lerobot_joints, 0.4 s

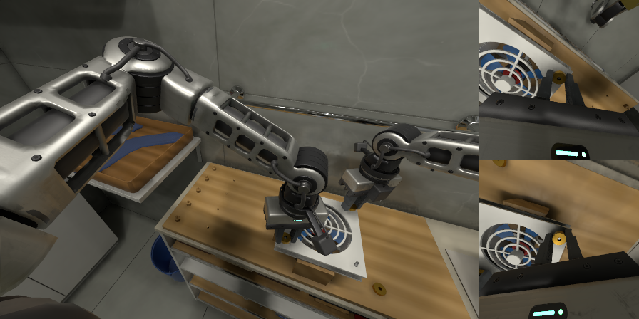R joints 94 30 -109 83 -85 72 -158, 510 -148 920, 3 2 -100, 49 -87 0, 24. L joints 102 12 -115 107 -85 65 113, 358 4 921, 0 0 -100, -38 93 0, 24. Torso joints 443. Base. Camera 120 30 1327, 73 27 -63, 35 -94 0
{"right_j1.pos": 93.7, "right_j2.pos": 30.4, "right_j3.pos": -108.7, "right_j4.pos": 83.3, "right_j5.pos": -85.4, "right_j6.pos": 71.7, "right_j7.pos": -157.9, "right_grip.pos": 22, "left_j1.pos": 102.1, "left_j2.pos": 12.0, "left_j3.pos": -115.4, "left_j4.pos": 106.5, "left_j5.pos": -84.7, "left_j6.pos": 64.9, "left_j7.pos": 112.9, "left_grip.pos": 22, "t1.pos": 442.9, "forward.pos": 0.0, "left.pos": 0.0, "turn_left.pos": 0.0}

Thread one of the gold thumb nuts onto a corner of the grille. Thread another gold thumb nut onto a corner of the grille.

{"right_j1.pos": 94.0, "right_j2.pos": 29.2, "right_j3.pos": -108.9, "right_j4.pos": 81.3, "right_j5.pos": -83.8, "right_j6.pos": 73.9, "right_j7.pos": -148.5, "right_grip.pos": 17, "left_j1.pos": 100.9, "left_j2.pos": 12.4, "left_j3.pos": -114.5, "left_j4.pos": 106.6, "left_j5.pos": -85.7, "left_j6.pos": 65.9, "left_j7.pos": 59.4, "left_grip.pos": 17, "t1.pos": 442.3, "forward.pos": 0.0, "left.pos": 0.0, "turn_left.pos": 0.0}
